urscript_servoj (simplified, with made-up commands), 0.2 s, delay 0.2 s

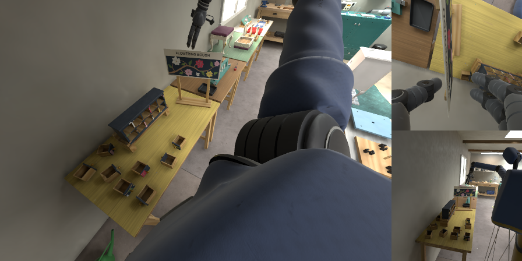R joints 132 66 -126 76 -79 22 -24, 807 -716 530, 28 17 -95, -55 84 -1, 50, tips 0 -38 176, 15 35 178, -15 36 178. Torso joints 908. Base. Camera 111 -64 865, 43 -42 -80, -70 -71 0
servoj([2.3043, 1.1556, -2.2051, 1.3301, -1.3719, 0.3867, -0.4131])
rq_move(170)
set_thumb([0.000, -0.038, 0.176])
set_index([0.015, 0.035, 0.178])
set_middle([-0.015, 0.036, 0.178])
set_torso([0.908])
set_base([0.000, 0.000, 0.0000])

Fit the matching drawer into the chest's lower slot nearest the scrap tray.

servoj([2.3168, 1.2834, -2.1498, 1.7163, -1.3429, 0.1668, 0.1400])
rq_move(116)
set_thumb([0.000, -0.054, 0.176])
set_index([0.015, 0.052, 0.178])
set_middle([-0.015, 0.052, 0.178])
set_base([0.000, 0.000, 0.0008])
